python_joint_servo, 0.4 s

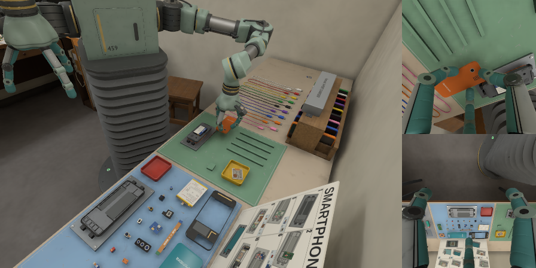R joints 106 49 -74 118 -120 140 110, 390 -228 314, 0 0 -100, 0 100 0, 142, tips 0 -82 147, 71 41 147, -71 41 147. L joints 82 58 -94 116 -129 99 -30, 428 288 56, 0 0 -100, 52 -86 0, 45, tips 0 28 146, 28 -14 147, -28 -14 147. Torso joints 346. Base. Camera 981 -130 584, -66 38 -65, 45 89 6
right.servo_j([1.856, 0.847, -1.290, 2.053, -2.103, 2.450, 1.928])
right.gripper.move(0.142)
right.move_thumb(0.000, -0.082, 0.147)
right.move_index(0.071, 0.041, 0.147)
right.move_middle(-0.071, 0.041, 0.147)
left.servo_j([1.430, 1.009, -1.635, 2.032, -2.253, 1.726, -0.520])
left.gripper.move(0.045)
left.move_thumb(0.000, 0.028, 0.146)
left.move_index(0.028, -0.014, 0.147)
left.move_middle(-0.028, -0.014, 0.147)
torso.move(0.346)
base.move(0.000, 0.000, 0.000)

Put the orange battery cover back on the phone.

left.servo_j([1.418, 0.805, -1.619, 2.076, -2.281, 1.798, -0.323])
left.gripper.move(0.030)
left.move_thumb(0.000, 0.025, 0.145)
left.move_index(0.019, -0.011, 0.144)
left.move_middle(-0.017, -0.010, 0.145)
